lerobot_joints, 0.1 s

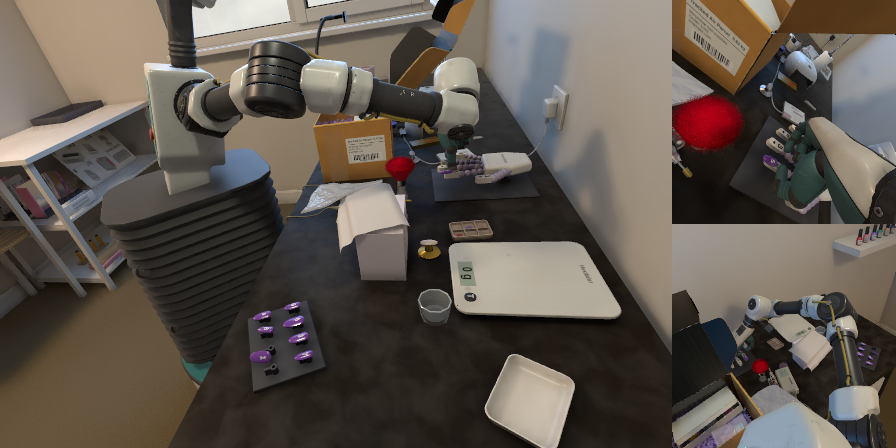R joints -14 110 72 -22 56 88, 523 -492 825, 7 -6 -100, 61 79 -1, 10, tips 17 29 106, 18 65 108, 6 43 73, -10 40 65, -22 40 59. Torso joints 137. Base. Camera -11 -1060 1195, 31 78 -55, 87 -46 -16
{"j1.pos": -14.3, "j2.pos": 110.1, "j3.pos": 71.9, "j4.pos": -21.7, "j5.pos": 56.2, "j6.pos": 87.8, "grip.pos": 10, "thumb_x.pos": 17.0, "thumb_y.pos": 29.3, "thumb_z.pos": 106.1, "index_x.pos": 17.7, "index_y.pos": 64.9, "index_z.pos": 107.8, "middle_x.pos": 6.3, "middle_y.pos": 43.1, "middle_z.pos": 73.5, "ring_x.pos": -9.6, "ring_y.pos": 40.4, "ring_z.pos": 65.5, "little_x.pos": -21.7, "little_y.pos": 40.0, "little_z.pos": 58.7, "t1.pos": 136.9, "forward.pos": 0.0, "left.pos": 0.0, "turn_left.pos": 0.0}

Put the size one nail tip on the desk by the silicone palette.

{"j1.pos": -13.9, "j2.pos": 110.2, "j3.pos": 71.8, "j4.pos": -21.9, "j5.pos": 56.6, "j6.pos": 88.0, "grip.pos": 11, "thumb_x.pos": 17.8, "thumb_y.pos": 28.6, "thumb_z.pos": 106.0, "index_x.pos": 17.7, "index_y.pos": 64.9, "index_z.pos": 108.0, "middle_x.pos": 6.3, "middle_y.pos": 43.1, "middle_z.pos": 73.8, "ring_x.pos": -9.7, "ring_y.pos": 40.0, "ring_z.pos": 65.2, "little_x.pos": -20.7, "little_y.pos": 39.0, "little_z.pos": 59.7, "t1.pos": 137.0, "forward.pos": -0.1, "left.pos": -0.1, "turn_left.pos": 0.0}
